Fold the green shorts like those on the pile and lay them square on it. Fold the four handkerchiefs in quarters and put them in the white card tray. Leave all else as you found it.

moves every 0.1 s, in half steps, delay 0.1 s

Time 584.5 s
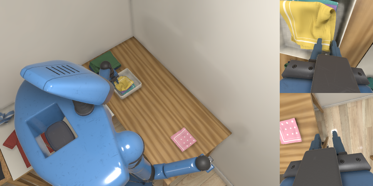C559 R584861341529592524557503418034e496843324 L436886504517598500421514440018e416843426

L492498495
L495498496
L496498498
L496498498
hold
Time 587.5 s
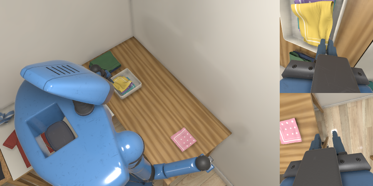C559 R584861341529592524557503418034e496843324 L430881503537592514428538442009e413845417

L504502500514498477500
L506502501516500476500
L508504502517500478500
L508504502517500478500
L508502502516500476500
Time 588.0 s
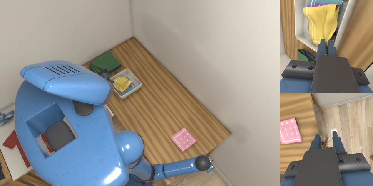C559 R584861341529592524557503418034e496843324 L431881503556578528440561448009e414845409

L511504502514500477500
L515506505513502480500
L517506508513502483500
L514506508509500487500
L510504505506500491500
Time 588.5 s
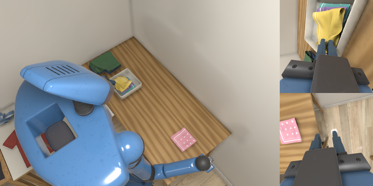C559 R584861341529592524557503418034e496843324 L435883505570561537454578458009e415845406

hold
hold
hold
hold
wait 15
L503490498498498501500
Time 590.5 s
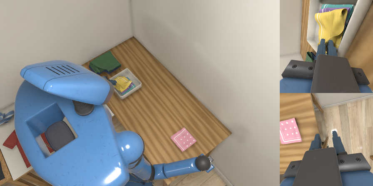C559 R584861341529592524557503418034e496843324 L436883505572557539457581460009e415845406

L505480497499498506500
L507470493496498509500
L511460491496496512500
L511458491496496512500
L511458491498496511500
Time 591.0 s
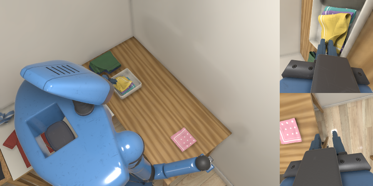C559 R584861341529592524557503418034e496843324 L438876504566564539452576457009e415845403

L515458490498498508500
L517458489499500506500
L517456489500500504500
L520458490500500504500
L520458490500500504500
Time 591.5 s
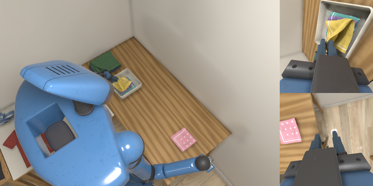C559 R584861341529592524557503418034e496843324 L442865501561568539448573455009e415845401

L518456491499502503500
L517456496501502502500
L513454501503500498500
L512452504507500496500
L513452506507500496500
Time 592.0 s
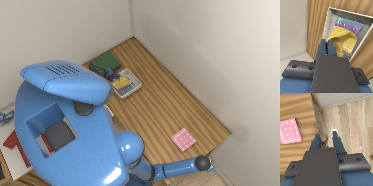C559 R584861341529592524557503418034e496843324 L447853500560569540446572456009e414845403

L515452505507500496500
L514452503506500494500
L513452506506500494500
L514452510506500494500
L513454513506500494500
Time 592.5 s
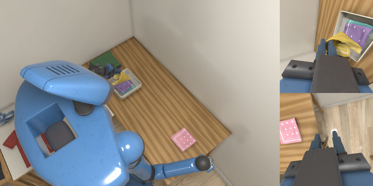C559 R584861341529592524557503418034e496843324 L451838501563563545450577461009e414845409

L514454515506500494500
L513454513505502492500
L515454512505502492500
L516454514505500492500
L519456512505500492500
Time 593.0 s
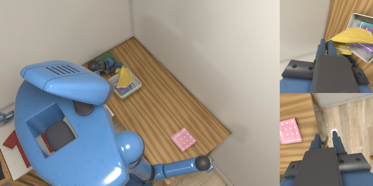C559 R584861341529592524557503418034e496843324 L455826505567558547454582465009e414845417

L523456509505500492500
L528458506505500492500
L529460505506500491500
L528460506506500491500
L524468504506500494500
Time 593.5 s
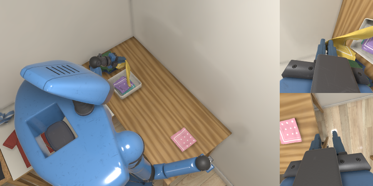C559 R584861341529592524557503418034e496843324 L461815507571550550461586469009e415844424

L517478504
L508486502501500497500
hold
hold
hold
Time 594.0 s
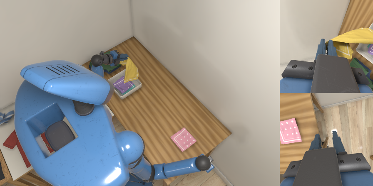C559 R584861341529592524557503418034e496843324 L465809508573547551464588471009e416843428

hold
hold
hold
hold
hold
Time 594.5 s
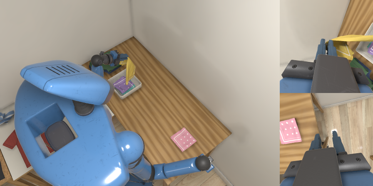C559 R584861341529592524557503418034e496843324 L465809508573547551464588471009e416843427

hold
hold
hold
hold
hold
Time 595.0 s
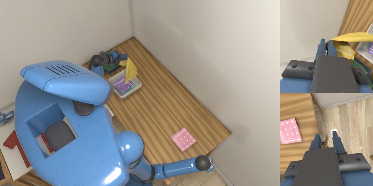C559 R584861341529592524557503418034e496843324 L465809508573547551464588471009e416843427

hold
hold
hold
hold
hold
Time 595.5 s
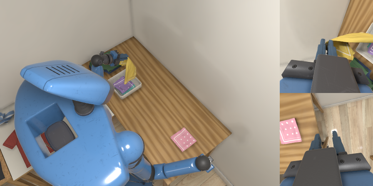C559 R584861341529592524557503418034e496843324 L465809508573547551464588471009e416843427

hold
L517502494
L539502487499500503500
L560504479498500504500
L575504473498500504500
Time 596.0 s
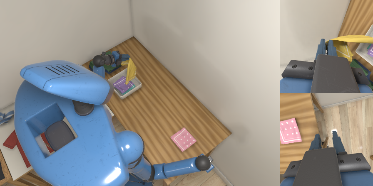C559 R584861341529592524557503418034e496843324 L469810507572547551463588470009e417843427

L582504472498500504500
L582504472498500504500
L582506472498500504500
L580504473498502504500
L580504473498502504500
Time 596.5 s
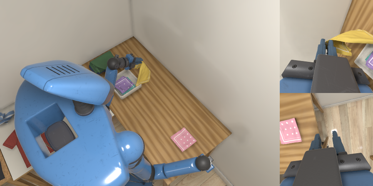C559 R584861341529592524557503418034e496843324 L492811499570552550459586468009e424843427

L579506471496500505500
L581504470
L582504472497500502500
L579506471496500505500
L575510469496500505500
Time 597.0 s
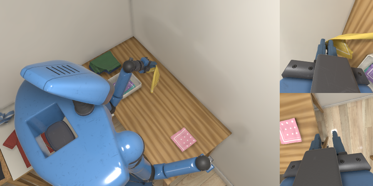C559 R584861341529592524557503418034e496843324 L514813492568556548456583466009e435840428

L568514466498500504500
L563516465498502504500
L563516465496502505500
L563516465496500505500
L565516464496500505500
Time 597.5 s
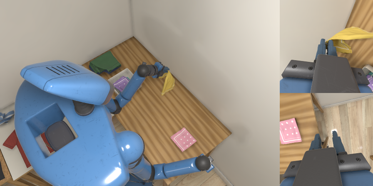C559 R584861341529592524557503418034e496843324 L534817482565561546452580463009e446837427

L563516465496500505500
L563516465496500505500
L558520465498500504500
L537532472498500504500
L514544477498500504500
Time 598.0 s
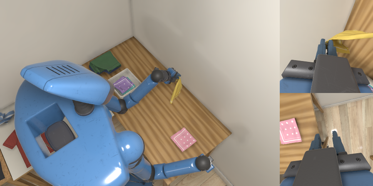C559 R584861341529592524557503418034e496843324 L552822472562565544448576460009e456833425

L504550476495502503500
L502548477497500502500
L500548478498500504500
L497548476498500504500
L489546476498500504500
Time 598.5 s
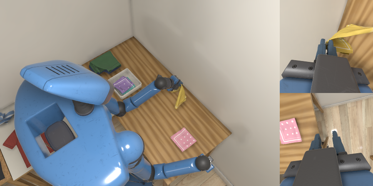C559 R584861341529592524557503418034e496843324 L554836466559569542446573458009e453835421

L482544476
L479544475498500501500
L478542473498500501500
L478542473498500504500
L479544475
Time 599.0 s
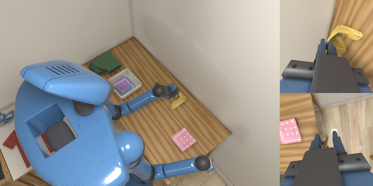C559 R584861341529592524557503418034e496843324 L550848459558570541444571457009e445839417

L478542473
L475540471498500501500
L473536472
L473536472499500503500
L473538472498500504500
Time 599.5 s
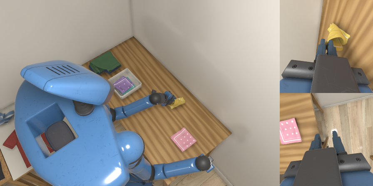C559 R584861341529592524557503418034e496843324 L542861451556572540443569456009e434843413

L472538471
L473538472498500501500
L473538472
L472536471
L470534472
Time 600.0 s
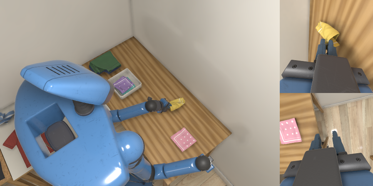C559 R584861341529592524557503418034e496843324 L536871443555574539441568455009e426844411

L468534473
L467534471
L467532471
L468532473
L470534472
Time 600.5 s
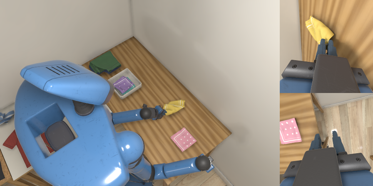C559 R584861341529592524557503418034e496843324 L527880435555574539441568455009e415845410

L470534472
L469530474
L473524477
L478518481
L485512488
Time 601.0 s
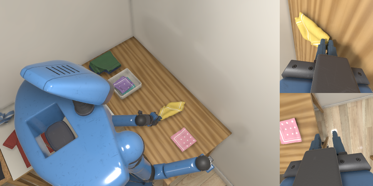C559 R584861341529592524557503418034e496843324 L519889428555574539441568455009e406845410

L493506493
L499502498
hold
hold
hold
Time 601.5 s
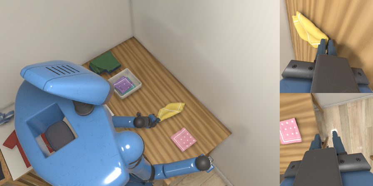C559 R584861341529592524557503418034e496843324 L517891426555574539441567455009e405844411

hold
L500498500500500500521
hold
hold
hold
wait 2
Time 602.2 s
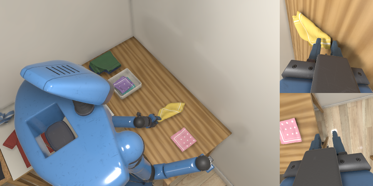C559 R584861341529592524557503418034e496843324 L517890426555574539441567455030e405844410

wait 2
L499498498
L495496496
L489494493
L480488487
L474478481
L482460476
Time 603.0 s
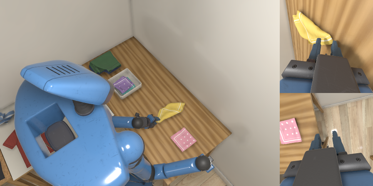C559 R584861341529592524557503418034e496843324 L513888424555574539441567455030e402844411

L492452477
L497468488
hold
hold
L500500500
L503498498498500501514
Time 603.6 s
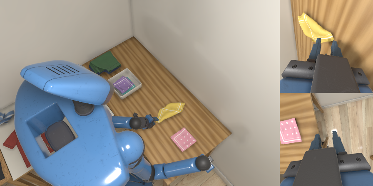C559 R584861341529592524557503418034e496843324 L512881420555574539441567455030e401844412

L516492492494502506500
L532484487490502511500
L550474478485502517500
L563468472479504523500
L566466470477504524500
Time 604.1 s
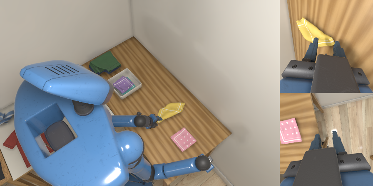C559 R584860341529592524557503418034e496843324 L518877417549581532436559451044e412845410

L566466470477502524500
L567472472479502523500
L570476472479504523500
L571484474479504523500
L574490474479504523500
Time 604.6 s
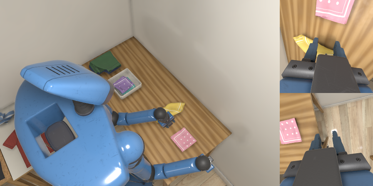C559 R584861341529592524557503418034e496843324 L539869408528596510423529444044e451837407

L575492476478504521500
L575490476480502520500
L570490477481502519500
L567492479481502519500
L556494481485502517500
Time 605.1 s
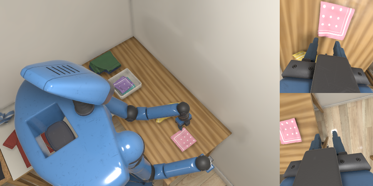C559 R584861341529592524557503418034e496843324 L558867402509599493418503443044e474822408

L541494486489502512500
L522496493
hold
hold
hold
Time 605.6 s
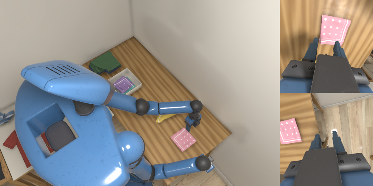C559 R584861341529592524557503418034e496843324 L568865399499599484418490444044e488807409

hold
R500502500 L500504500498500501500
R500514500e503512501 L500514500e501510502
R500528500e503530501 L500528500e500530500
R500540500e502540499 L500542500e499542498
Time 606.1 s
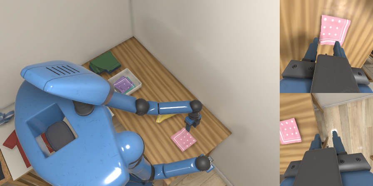C559 R584862341529592524557503418034e496844324 L568867399499599483418490444044e488807409

R500550500e497542499 L500550500e500542500
R500552500e496542500 L500552500e500542500
R500544500e500542500 L500544500e500542500
R500538500e503542501 L500538500e499542498
R500540500e500540500 L500540500e499542498
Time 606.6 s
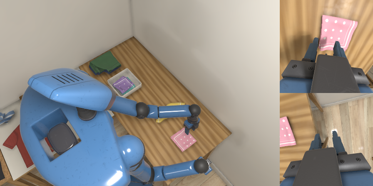C559 R584875341529593524557503418034e495856324 L568880399499599483418490444044e488819409

R500538500e500540500 L500538500e499542498
R497538499e502540499 L500538500e499542498
R500532500e504540500 L500534500e499542498
R500520500e507532500 L500520500e499534498
hold
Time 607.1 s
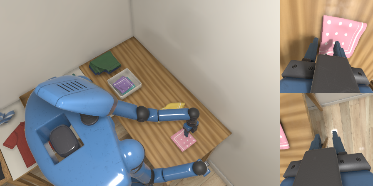C559 R584886341529592524557503418034e496868324 L568891399499599483418490444044e488831409

hold
hold
hold
hold
R500502500 L499510498
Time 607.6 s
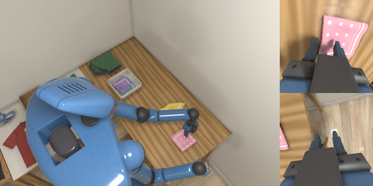C559 R584887341529592524557503418034e496869324 L568891399499599483418490444044e488833409

L501518497
L501522497
L501520497
L501514497
L501508497
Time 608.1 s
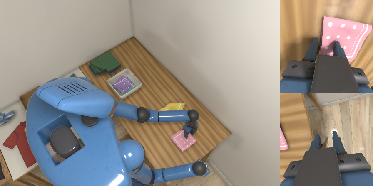C559 R584887341529592524557503418034e496869324 L568896399499599483418490444044e489832409

hold
hold
hold
L499506498500500500476
L498506497
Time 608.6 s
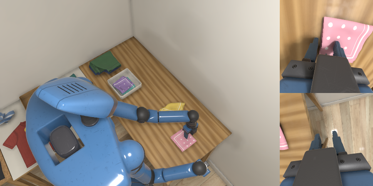C559 R584887341529592524557503418034e496869324 L568896399500599484418491444044e489832409

L493506493
L485506488
L484504489
L491504494
L495504496
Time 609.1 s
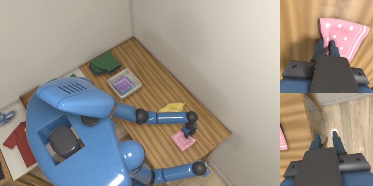C559 R584887341529592524557503418034e496869324 L566897397500599484418491444020e486835408

hold
hold
L497504499498500501490
L497504499498500501490
L497504499500500500490
hold
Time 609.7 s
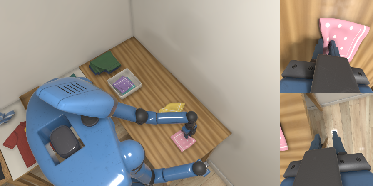C559 R584887341529592524557503418034e496869324 L566897396499599483418490444020e486835408

L498504501500500500493
L498506501500500500494
L498506501500500500494
L498506501500500500494
L498506501500500500495
L497506499
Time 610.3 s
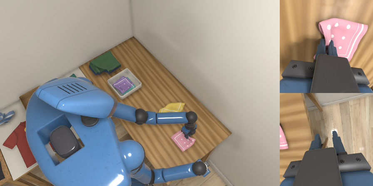C559 R584887341529592524557503418034e496869324 L565897396500599483418490444011e486836408

L493506497
L493506497
L494506499
hold
hold
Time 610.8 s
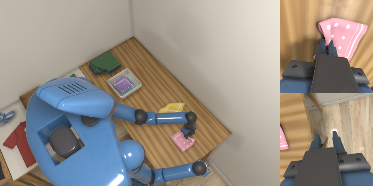C559 R584887341529592524557503418034e496869324 L565897396500599484418491444011e485837408

hold
R500496500 L497502499
R500484500e500484500 L497490499e500486500
R500470500e500466500 L497474499e500468500
R500456500e502458499 L499458498e500458500
R497448499e506458501 L497448499e500458500
R498450501e506458501 L498448501e500458500
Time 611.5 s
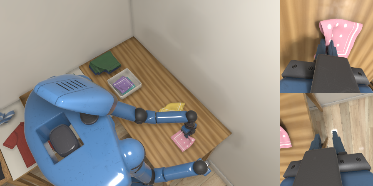C559 R584881341529593524557503418034e496863324 L564891396499599483418490444011e485831408

R500456500e503458501 L501456502e500458500
R500462500e500460500 L500462500e500458500
R500462500e500460500 L500462500e500458500
R500460500e502460499 L500460500e500460500
R500460500e503460501 L500460500e500460500
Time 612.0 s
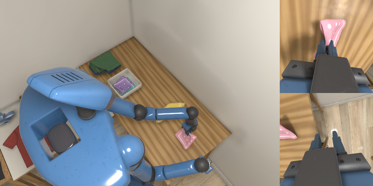C559 R584868341529593524557503418034e497852324 L564879396499599483418490444011e485820408

R500466500e498460501 L498464501e500460500
R500478500e494466499 L498476501e500464500
L500492500
hold
hold
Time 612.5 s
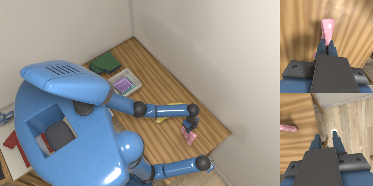C559 R584861341529592524557503418034e496843324 L564871396500599483418490444011e485811408

hold
hold
hold
hold
hold
